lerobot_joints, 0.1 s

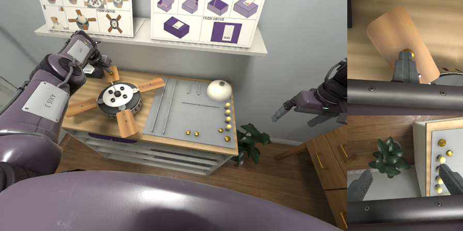R joints 145 61 -145 110 -79 21 129, 433 -358 1092, 0 0 -100, 0 100 0, 110. L joints 84 28 -147 12 -30 51 -64, 709 517 965, 34 -1 -94, -4 -100 0, 0. Torso joints 798. Base. Head 10 57. Camera 122 12 1496, 53 10 -84, 18 -98 0
{"right_j1.pos": 145.5, "right_j2.pos": 60.9, "right_j3.pos": -145.1, "right_j4.pos": 109.9, "right_j5.pos": -78.5, "right_j6.pos": 20.9, "right_j7.pos": 128.8, "right_grip.pos": 100, "left_j1.pos": 84.3, "left_j2.pos": 28.0, "left_j3.pos": -146.7, "left_j4.pos": 11.8, "left_j5.pos": -29.5, "left_j6.pos": 50.9, "left_j7.pos": -64.2, "left_grip.pos": 0, "t1.pos": 798.0, "forward.pos": 0.0, "left.pos": 0.0, "turn_left.pos": 0.0, "pan.pos": 10.3, "tilt.pos": 57.0}

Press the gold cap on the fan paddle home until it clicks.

{"right_j1.pos": 145.3, "right_j2.pos": 60.7, "right_j3.pos": -145.1, "right_j4.pos": 109.7, "right_j5.pos": -78.4, "right_j6.pos": 21.0, "right_j7.pos": 128.8, "right_grip.pos": 100, "left_j1.pos": 85.5, "left_j2.pos": 28.0, "left_j3.pos": -146.7, "left_j4.pos": 12.5, "left_j5.pos": -30.9, "left_j6.pos": 50.9, "left_j7.pos": -65.2, "left_grip.pos": 0, "t1.pos": 797.8, "forward.pos": -0.3, "left.pos": -0.1, "turn_left.pos": 0.0, "pan.pos": 10.3, "tilt.pos": 57.0}
